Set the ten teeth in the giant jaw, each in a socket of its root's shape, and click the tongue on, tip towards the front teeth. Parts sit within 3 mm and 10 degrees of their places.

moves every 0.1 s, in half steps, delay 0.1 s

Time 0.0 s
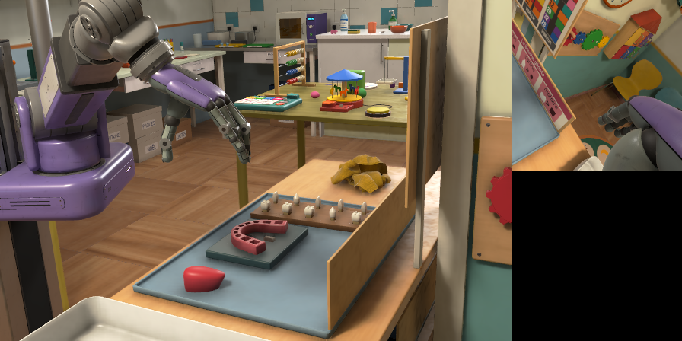C517 R479555457500600500600500491093t515490622i521603619m504605623r487605619l472601598e440514477

hold
Rm500499500
Ri498500500m500485501r500493502l500498501
Ri496500500m500461494r500464501l501481507
Ri495500500m501442477r501442485l504457503
Rm502448466r503438464l509439482
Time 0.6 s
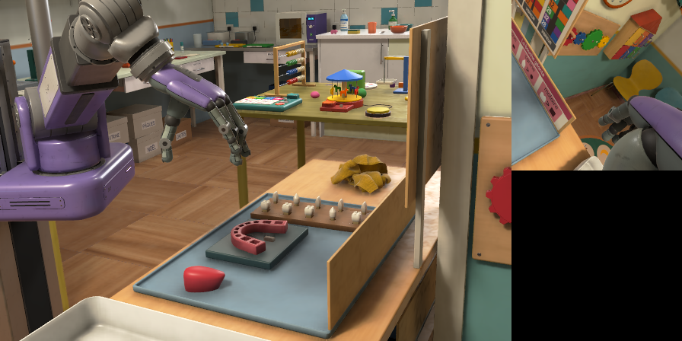C517 R479555457500600500600500491080t515490622i518603619m504568618r487572621l473583605e440514477

Rm502469470r504460461l509451468
Ri499500500r503483471
Rm501497493r501497489l503492483
Rr500499495l502498494
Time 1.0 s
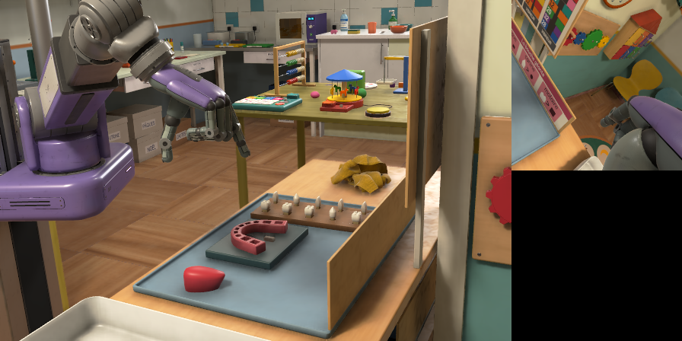C517 R479555457500600500600500491065t515490622i516603619m506537588r491532581l481533574e440514477

B496502500
Rr500499497l501500498 B487506500
R497498503 B474512501
B461518501
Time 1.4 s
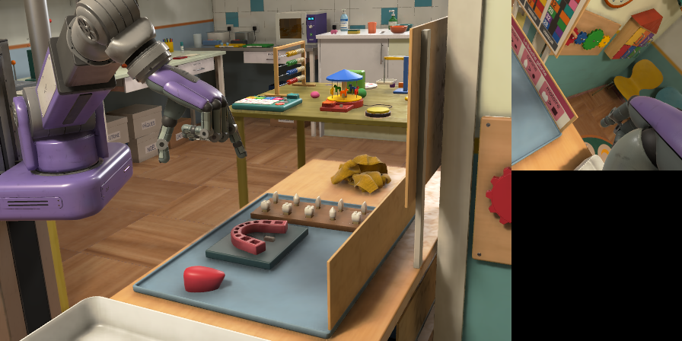C517 R474555460500600500600500491065t515490622i516603619m506537587r491532579l482533571e435514479

B451522501
B445525501
B444526501
B445526501
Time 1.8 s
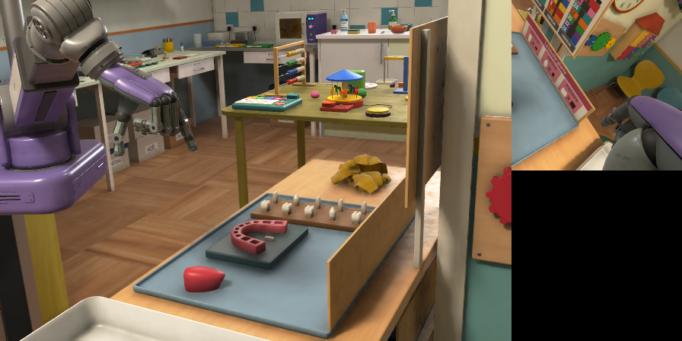C517 R453555472500600500600500491065t515490622i516603619m506537587r491532578l482533570e415514492

B448524501
B457520501
B468515501
B480509500
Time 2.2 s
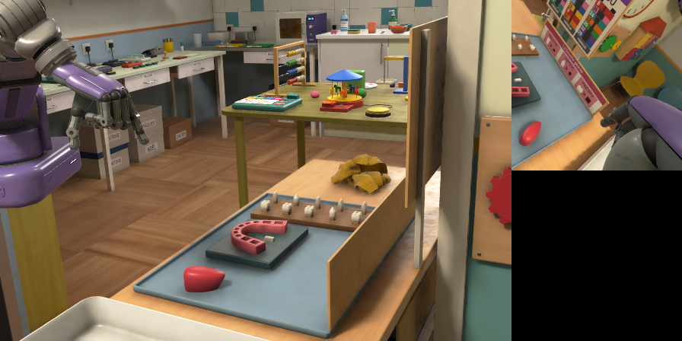C517 R435555483500600500600500492065t515490622i516603619m506537587r491532578l482533570e397514502

hold
hold
hold
hold
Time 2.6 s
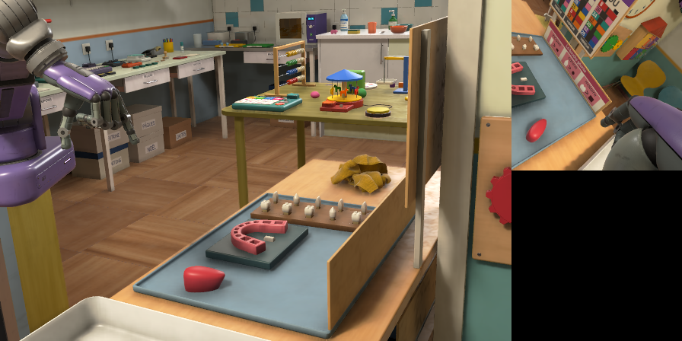C517 R434555484500600500600500491065t515490622i516603619m506537587r491532578l482533570e395514503

hold
R499496502
R500488500e500488500
R500472500e500472500
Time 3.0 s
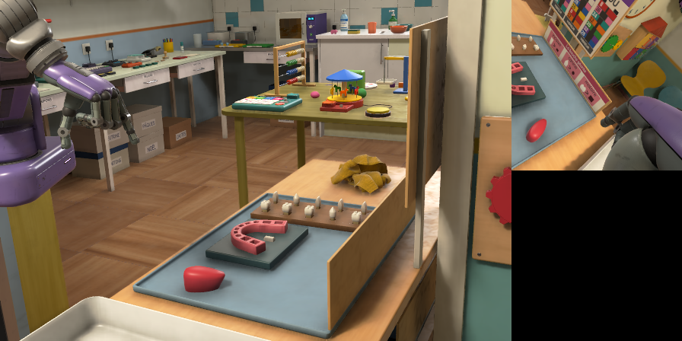C517 R434555484500600500600500491065t515490622i516603619m506537587r491532578l482533570e395514503

R500456500e500456500
R500444503e500448500
R500446503e500450500
R499458502e500460500
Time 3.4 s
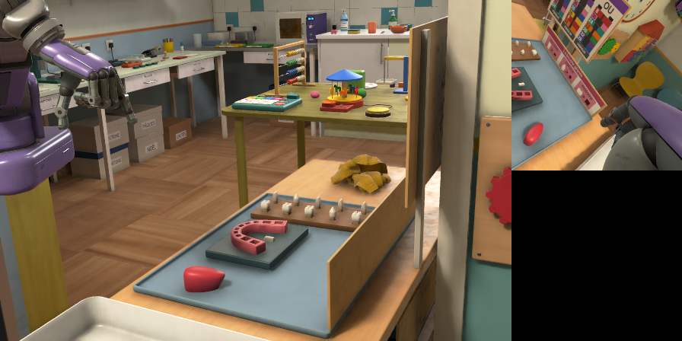C517 R434544484500600500600500492065t515490622i516603619m506537587r491532578l482533570e395503503

R500460500e500460500
R500456500e500456500
R500462500e502460501
R499478502
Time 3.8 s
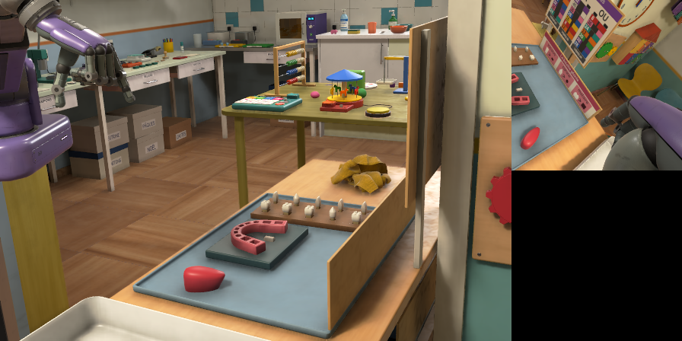C517 R434536484500600500600500491065t515490622i516603619m506537587r491532578l482533570e395495503

hold
hold
hold
hold
R513498513t500502500i500498501
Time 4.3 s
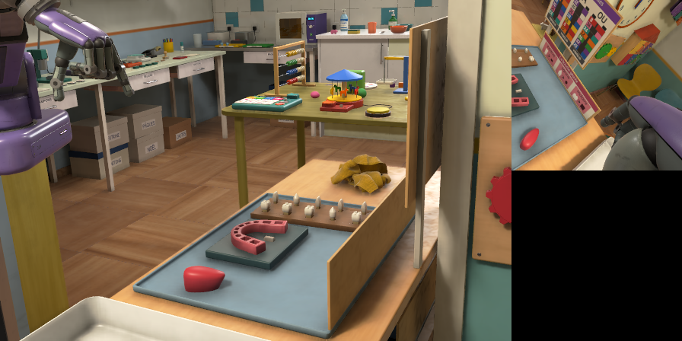C517 R434535484500600500600500491065t515490622i516603619m506537587r491532578l482533570e395494503

R527498527500502500500t500506500i500495502
R546502548500504500500t500509500i500492502
R560506562500506500500t500511500i499491502
R572510574500506500500t500511500i499490502
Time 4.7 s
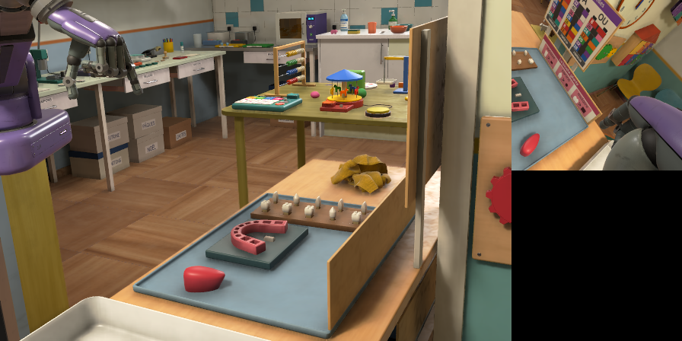C517 R441536490500600500599500490054t515497622i516597621m506537587r491532578l482533570e402495511

R576516580500506500500t500511500i500494501
R578522582500506500500t500511500i500494501
R579528580500506497500t500509500i500494501
R576532577500506497500t500507500i500491501
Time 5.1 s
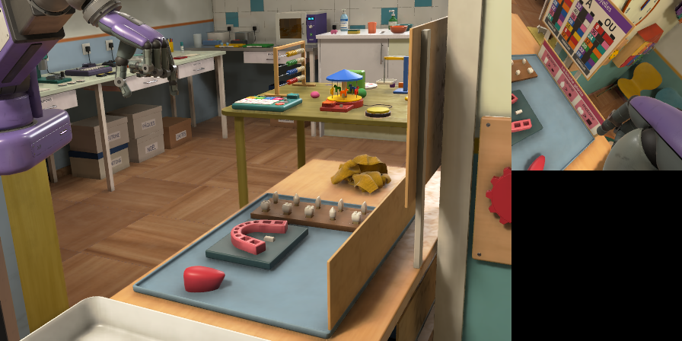C517 R457540506499600500599501485037t515510622i515588622m506537587r491532578l482533570e415499526

R575536576501506498500i500490501
R573540575500506500500t500504500i500489500
R573546575500506500500t500504500i500489500
R570550572500506497500t500505500
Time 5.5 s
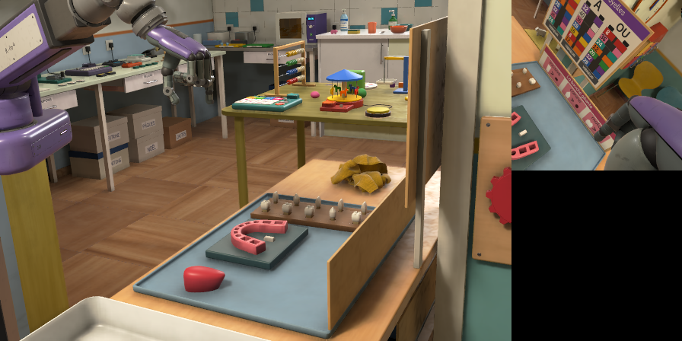C517 R470547520499600500598501481026t515516622i515578623m506537587r491532578l482533570e424504536

R568552568500506497500t500506500i500495500
R568556568501506498500t500507500i500496500
R568558568501506498500t500507500
R565562569500506500500t500504500
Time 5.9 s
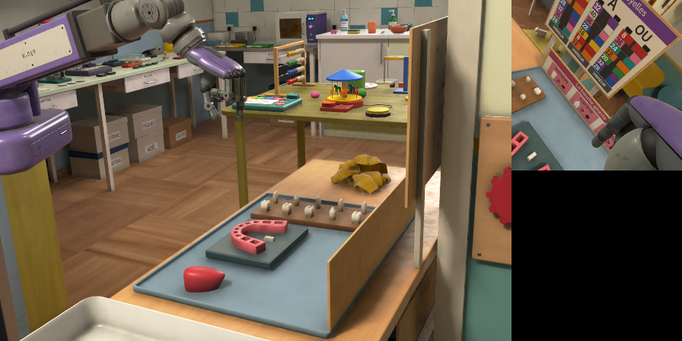C517 R487559537500600500597501476014t515523622i515569623m506537587r491532578l482533570e439516552

R562564566498506499500t500503499i500496499
R562568563500506497500t500502500i500499500
R562568561501506498500t500501500i500501500
R559566558501506498500
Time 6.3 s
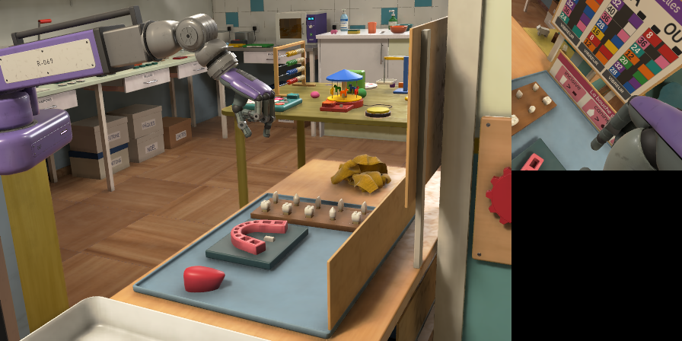C517 R500573550500600500596500472009t515527622i515566623m506537587r491532578l482533570e451527564

R552562553
R537548540500504500500
R524534527
R511516512
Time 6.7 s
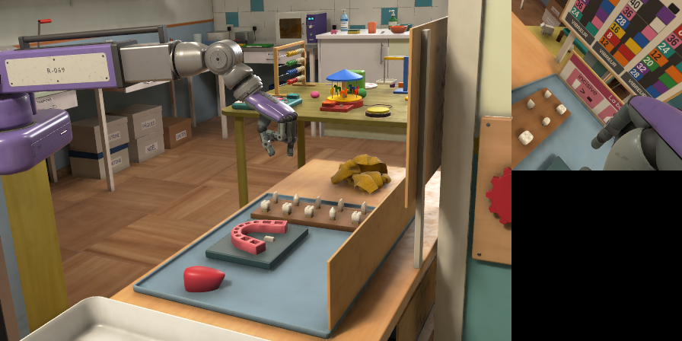C517 R510585560499600500595501469010t515527622i515568623m506537587r491532578l482533570e459536572

hold
hold
hold
hold
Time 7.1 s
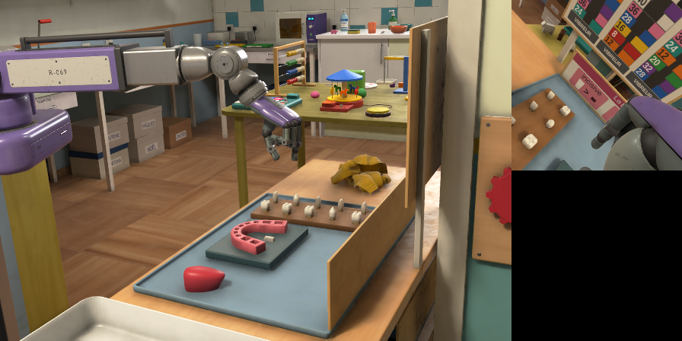C517 R511587561499600500595501469010t515527622i515568623m506537587r491532578l482533570e460537572

hold
hold
R498496499
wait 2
R496498499
hold
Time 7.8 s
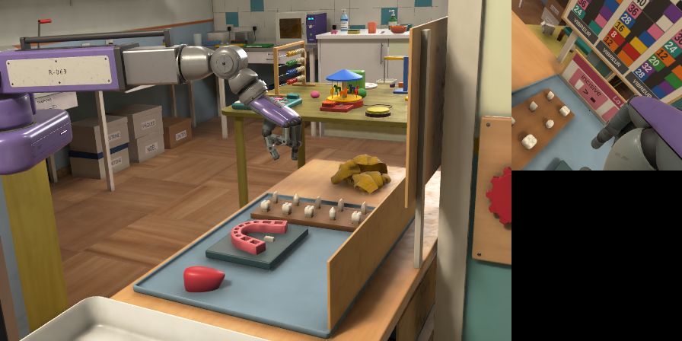C517 R511586561499600500595501469010t515527622i515568623m506537587r491532578l482533570e460537572

R498498499
R504504501
R515516504
R531532510
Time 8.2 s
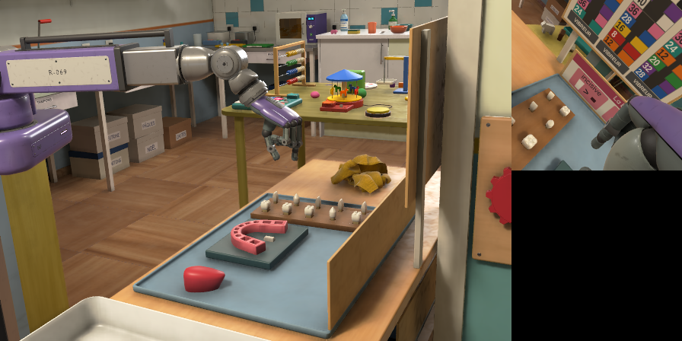C517 R512587561499600500595501469010t515527622i515568623m506537587r491532578l482533570e460537572

R548548514
R560562518
R566570520
R566572520
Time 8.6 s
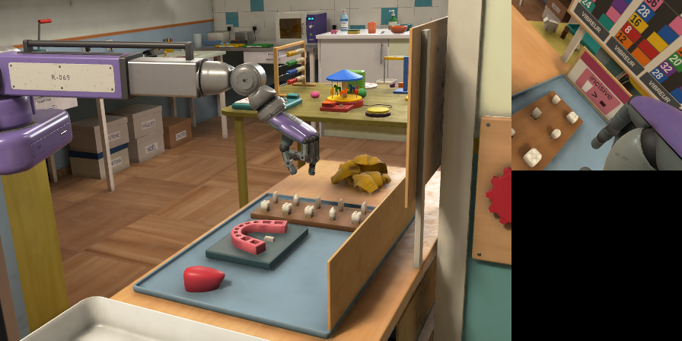C517 R523598564499600500595501469010t515527622i515568623m506537587r491532578l482533570e469545574

R563568518
R553554515500500497500
R540540512
R522522508
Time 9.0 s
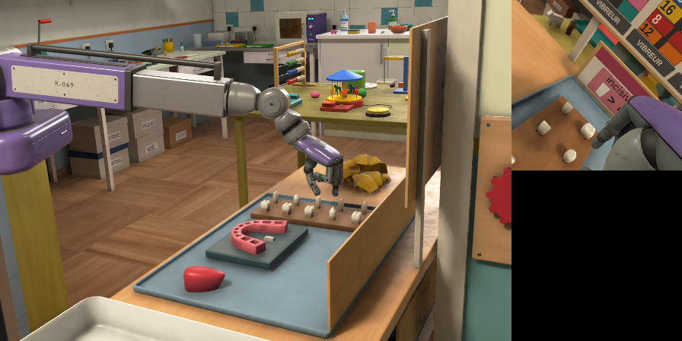C517 R535611567500600500595500469010t515527622i515568623m506537587r491532578l482533570e482557577

R507510503
hold
hold
hold
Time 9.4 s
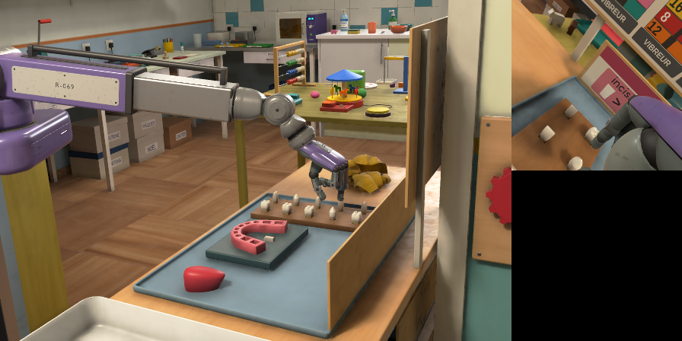C517 R537614568500600500595500469010t515527622i515568623m506537587r491532578l482533570e485560577

R501520498
R501542498t500502500i500497500
R501546498t500505500i501494499
R498536499t500505500
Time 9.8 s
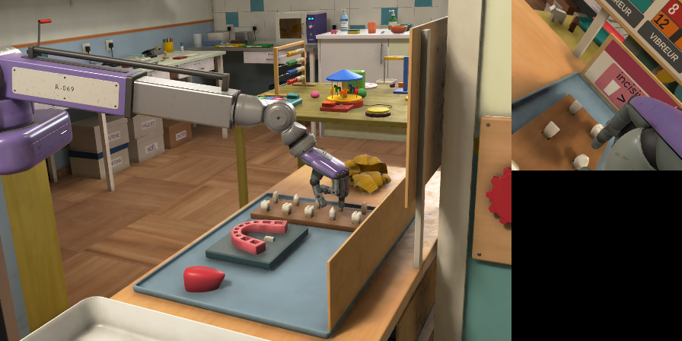C517 R538621568500600500595500469007t515529622i515565623m506537587r491532578l482533570e486566577

R498520499t500505500
R497510500t500505500i500501500
Ri499503501
Rt500500499i499506501
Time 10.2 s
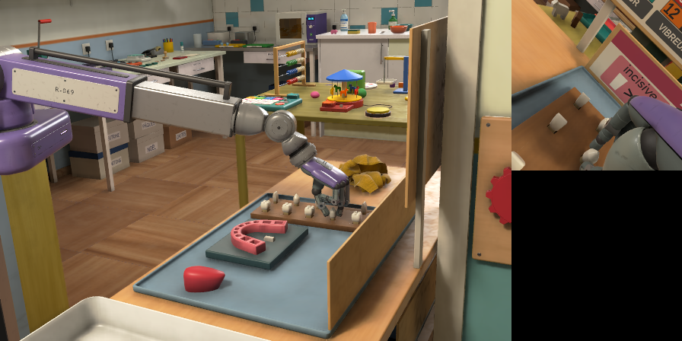C517 R538624568500600500595500469001t515534622i516564622m506537587r491532578l482533570e486569577

Rt500504498i500499500m500499499r500499499
Rt501510496i501492498m500498496r500499496l501499497
Rt501515495i502485497l502499496
R498498499m500498496r500499496
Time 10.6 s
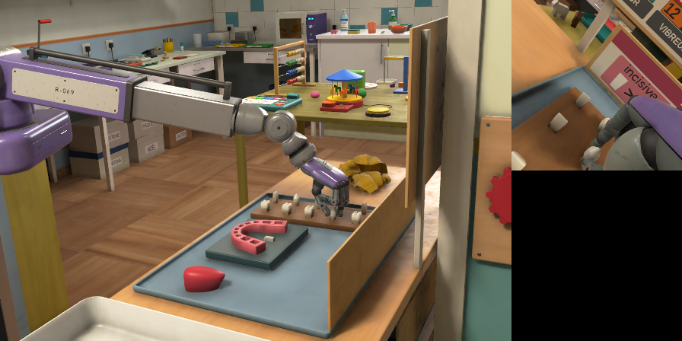C517 R538624568500600500595500469000t515538621i516564622m507535584r491531576l482532568e486569577

Rm500498496r500499496l502500496
Rm500498496r500499496l501499496
Rt502513495m500499496r500499496l501499496
Rm500499496r500499496l501499496
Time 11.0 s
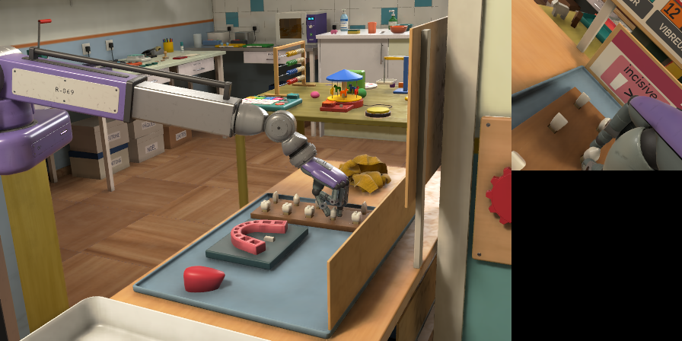C517 R538624568500600500595500469000t515537621i516563622m507533579r492529572l483531562e486569577

Rm500499496r500499496l501500496
Rm500499496r500499496
Rm500499496r500499496l500500498
R498496499m500499496r500500496l500500498
R498480499
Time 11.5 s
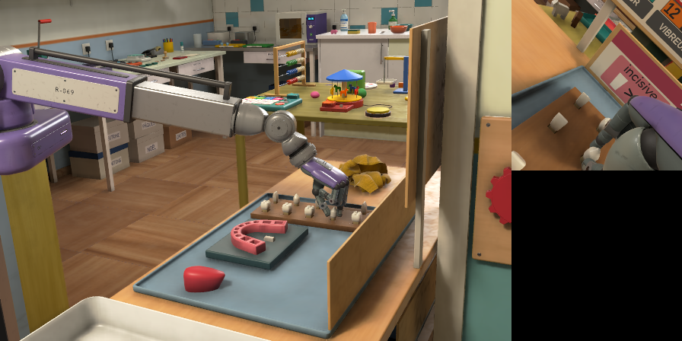C517 R538624568500600500595500469000t515537621i516563622m507532574r492528567l483530558e486569577

R496458499m500500497r500500497
R484432492
R468418482
R441432465
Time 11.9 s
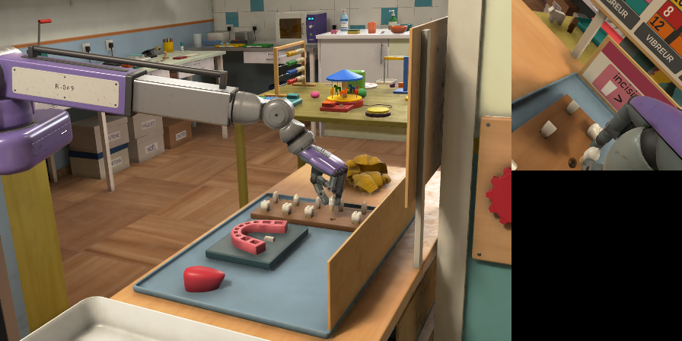C517 R535612566500600500595500469000t515537621i516563622m507532571r492528565l483531557e483558576

R417458450
R400482442
R397492439
R397496439
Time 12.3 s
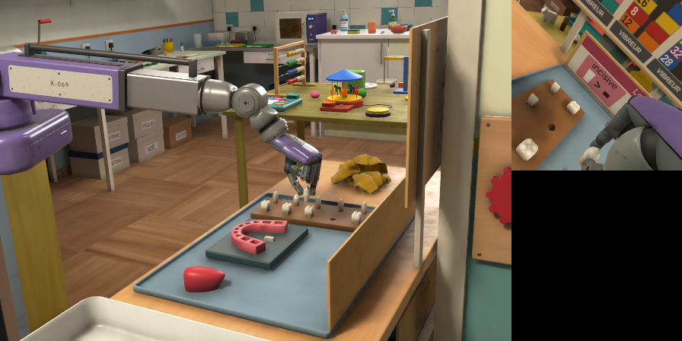C517 R516607556501600500595499469000t515537621i516563622m507532571r492528565l483531557e464554568

R397498439
R399498441
R399500441
R405508443
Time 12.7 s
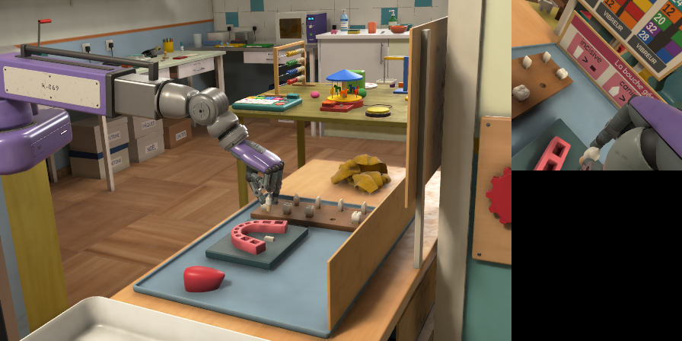C517 R495606543501600500595499469000t515537621i516563622m507532571r492528565l483531557e445553558

R417520450
R447532470
R479536488
R497526497
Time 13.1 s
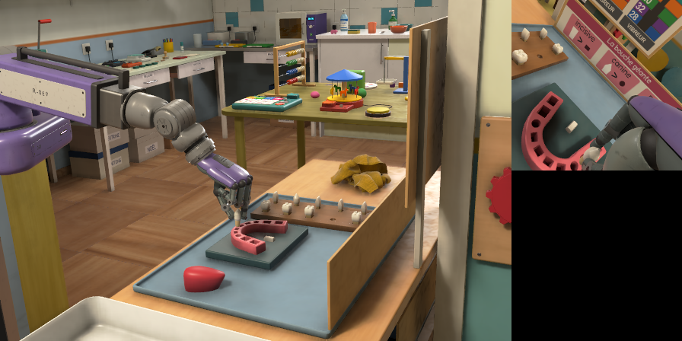C517 R484612537500600500595500469000t515537621i516563622m507532571r492528565l483531557e434558553

hold
hold
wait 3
R500500503
hold
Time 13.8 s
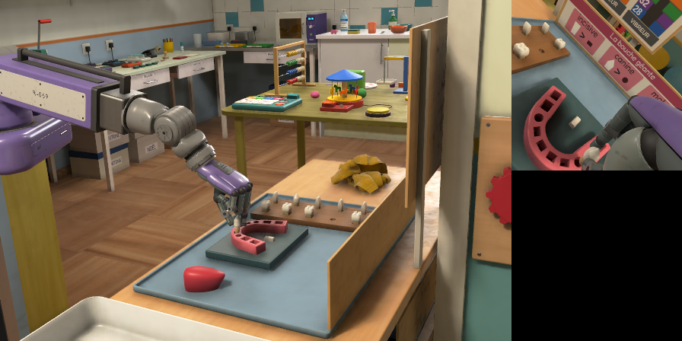C517 R484614537500600500595500469000t515537621i516563622m507532571r492528565l483531557e434559553

hold
hold
R500500500500500497500
R499502502501500493500
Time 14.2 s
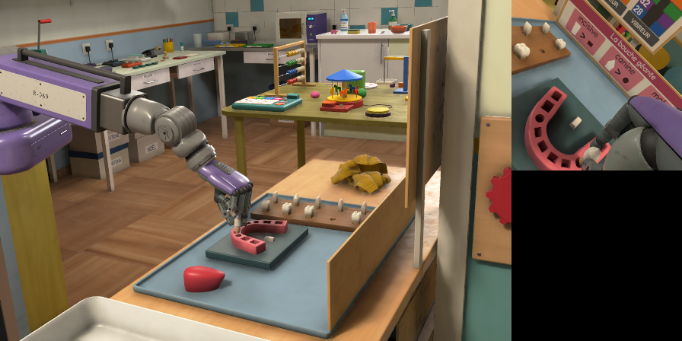C517 R484614537500600500595500469000t515537621i516563622m507532571r492528565l483531557e435559554

R497506500501500493500t503514494i502490497m500501499r500501498
R497506500
R498506499500500497500
R500506500
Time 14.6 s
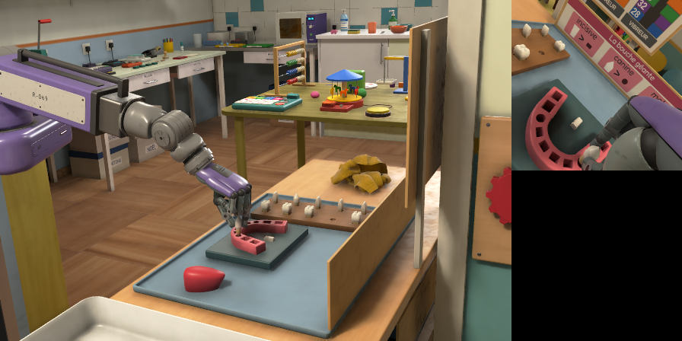C517 R484615537504600500595496469000t516539621i516564622m507533570r492529565l483531556e433561554

R498508499t501512495i501488497r500500498
R499508502
R500498500
hold
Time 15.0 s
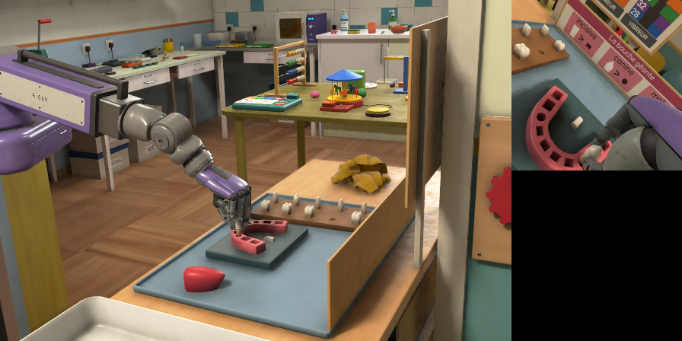C517 R484616537505600500595495469000t515539620i515564622m507533570r492529564l483531556e433562554

hold
hold
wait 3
R498496499
R497494500
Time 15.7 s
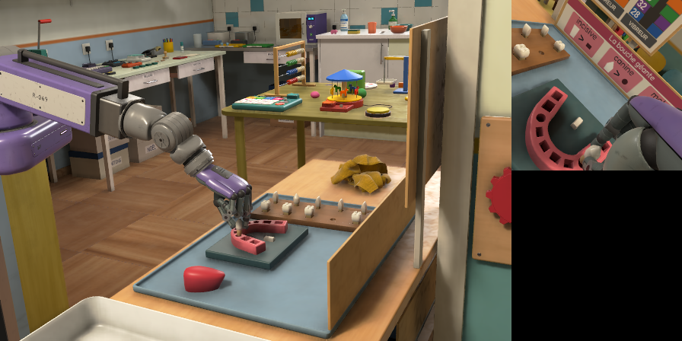C517 R484615537505600500595496469000t515539620i515564622m507533570r492529564l483531556e433561554

R496494502500500497500
R494498501501500496500
R496502499
R498506499
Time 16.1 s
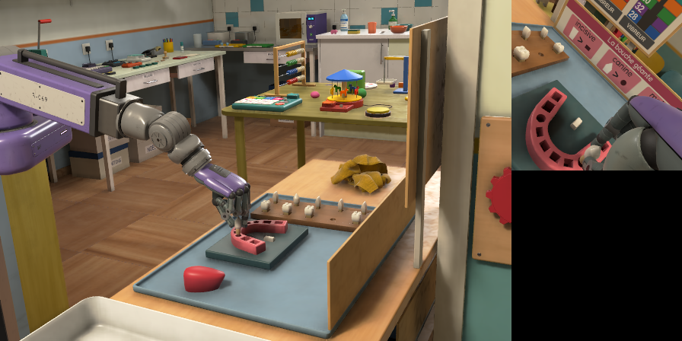C517 R483615537507600500595494469000t515539620i515564622m507533570r492529564l483531556e431561554

R500508500t502511496i502487497
R500508500
R500508500
R498508499
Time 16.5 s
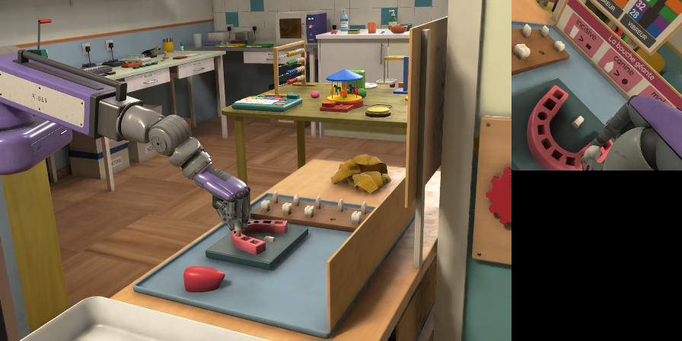C517 R484617537506600500595494469000t515539621i516564622m507533570r492529564l483531556e432563554

R497506500
R499506502
hold
R500500500
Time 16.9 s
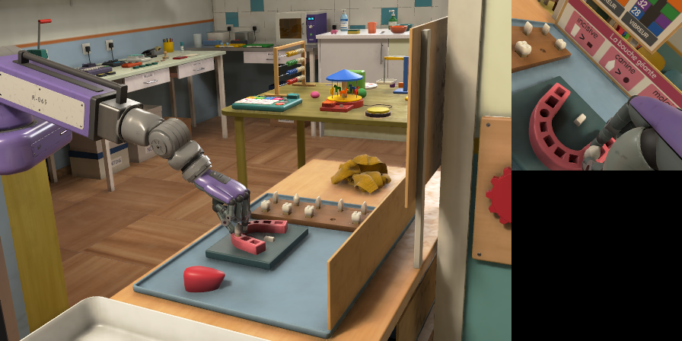C517 R484618537506600500595494469000t515539621i516564622m507533570r492529564l483531556e431564554

hold
hold
R500500500t501507498i501492499r500500499
R500502500t500501500i500499500r500500499
Rt500499500i500501500r499500500
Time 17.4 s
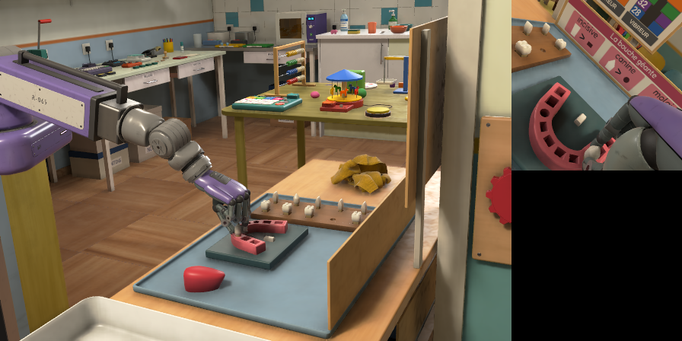C517 R484618537506600500595494469000t515538621i516564622m507533570r492529564l483531556e432564554

Rr499500500
Ri500501500r500500499
Rt500499500i500501500r500500499
Rt500496500i500505500
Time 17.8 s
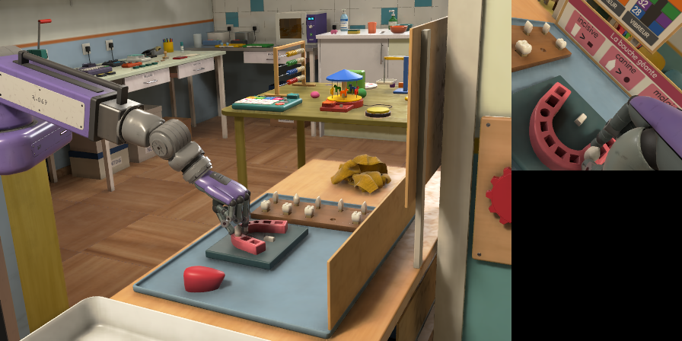C517 R484619537506600500595494469000t515536621i515566623m507533570r492529565l483530556e432564554

Ri500505500
Ri500503500
R498488499i500500499
R498472499i500498500m500500501r500500501l500500501
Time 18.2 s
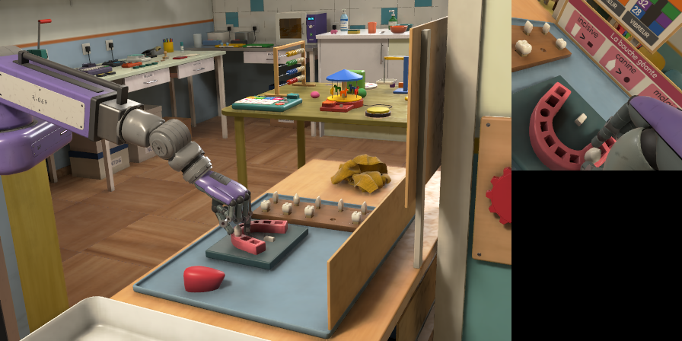C517 R484619537506600500595494469003t515533621i516570623m507533570r492529565l483530556e432564554

R507458516t500495500i499500500m500502505r500501505l500501505
R524452540499500502500t500495501i499504501m500502510r499503513l499501511
R543462568i499501500m499503515l499502513
R553482584500500503500t500500501i500499500
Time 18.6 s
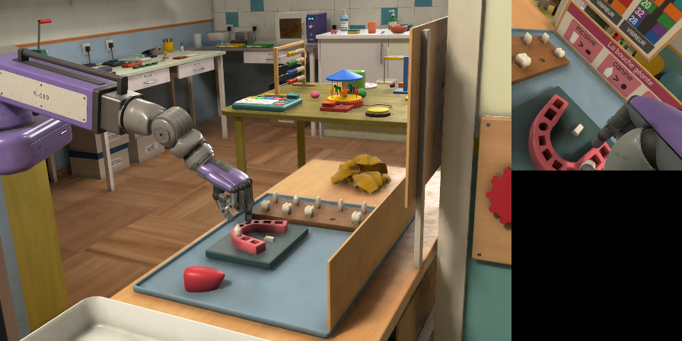C517 R487610542506600500595495469008t515529622i515571623m507534577r492530573l482531564e435557560

R557496595500500503500t500499500i500496500m500501503
R558500596500500503500m500501503
R558502594
R558502596502500501500m500501502
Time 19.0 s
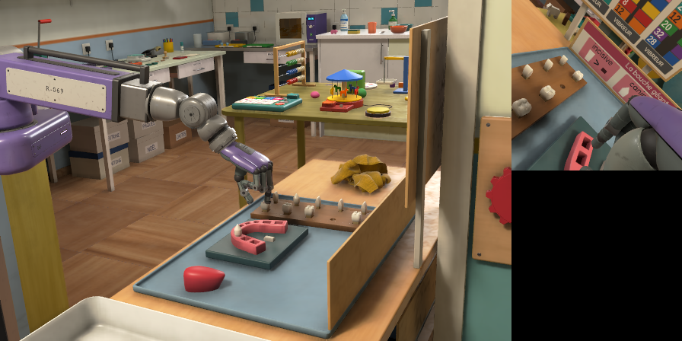C517 R497609559504600499595496469009t515528622i515568623m506536584r491532578l482532570e444556572

R557502595500500503500m500500501
R557500595500500503500
R558504594
R553508587502500501500
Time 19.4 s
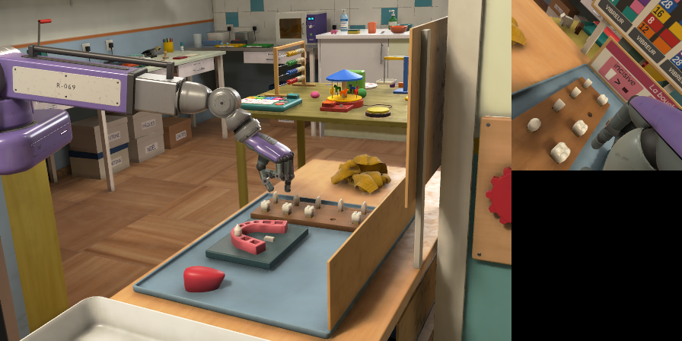C517 R509610579502600499595498468009t515528622i515568623m506536587r491532578l482532570e456557587

R541516567
R524524540502498501500
R510522516
R502510504502500501500
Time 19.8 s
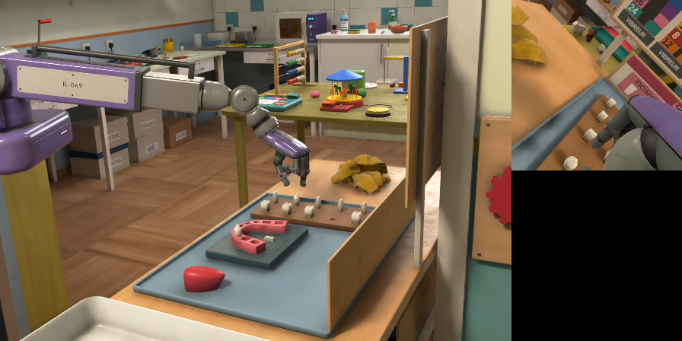C517 R519614593500600499595500469009t515528622i515567623m506536587r491532578l482532570e466560599

hold
R498498499
hold
R498502499
R497516500
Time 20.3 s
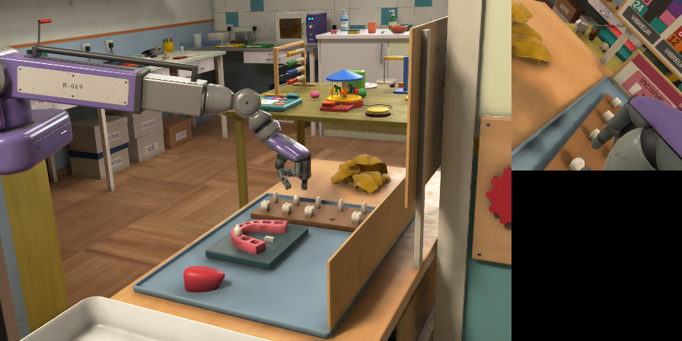C517 R519615594500600500595500469009t515528622i515567623m506536587r491532578l482532570e467561599

R497532500t500501500i500497499
R498536499t500504500i501494499
R497530497i500496499
R498518499t500504500i500501500
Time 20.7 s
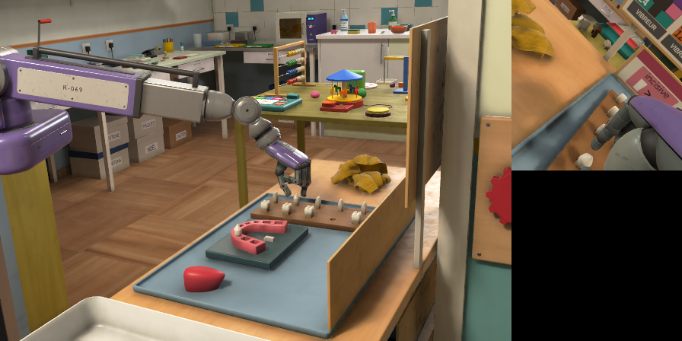C517 R519622594500600500595500469005t515530622i516563622m506536587r491532578l482532570e467566599

R498510499t500504500
Rt500504500
Rt500504500
Rt500504500i500501500
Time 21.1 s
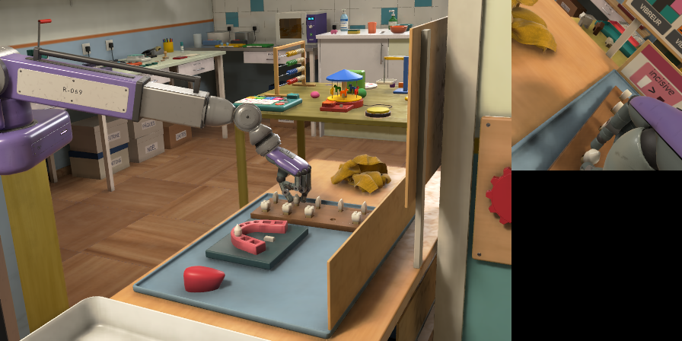C517 R519624594500600500595500469001t515534622i516565622m506536587r491532578l482532570e467568599

hold
Rt500499500
Rt500503498i500501500m500500499
Rt501509496i501495499m500499496r500499496l501499497
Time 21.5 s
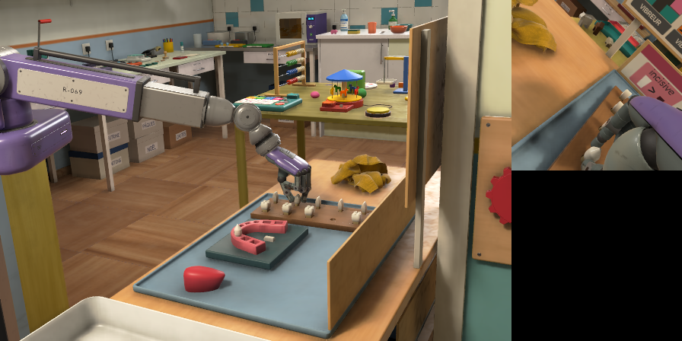C517 R519624594500600500595500469000t515536622i516566622m506536587r491532578l482532570e467568599

Rt502514495i502489498m500498496l502499496
Rm500498496r500499496
Rt501510496m500498496r500499496l502500496
Rt501511496m500498496r500499496l501500496
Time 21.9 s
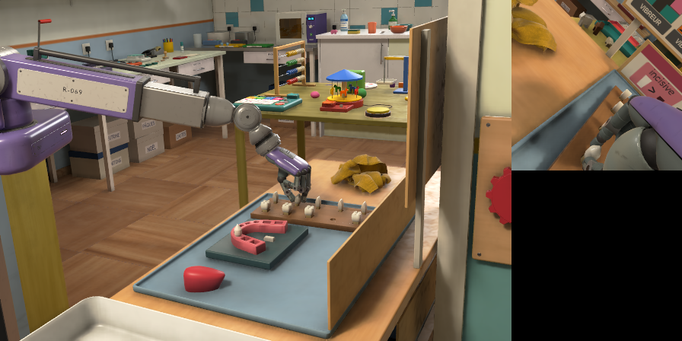C517 R519624594500600500595500469000t515539621i516565622m506535583r491531575l483531566e467568599

Rm500499496r500499496
R498494499m501499496r500499496l501499496
R498480499i501489498m501499496r500499496l501500496
R498460496m500499496r500499496l501500496
